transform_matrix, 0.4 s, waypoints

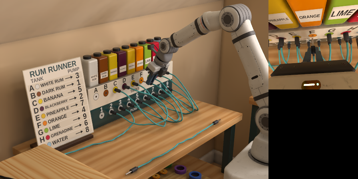R 699 -114 163, 49 -5 -87, -10 -99 0, 15. Base. Camera -349 1429 799, 56 -76 -34, -80 -59 -1
matrix: 0.865 -0.105 0.490 0.699 -0.092 -0.994 -0.051 -0.114 0.493 -0.001 -0.870 0.163; gripper: 0.015
base: 0.000 0.000 0.000

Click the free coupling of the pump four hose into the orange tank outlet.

matrix: 0.865 -0.104 0.490 0.710 -0.091 -0.995 -0.051 -0.117 0.493 -0.001 -0.870 0.165; gripper: 0.001
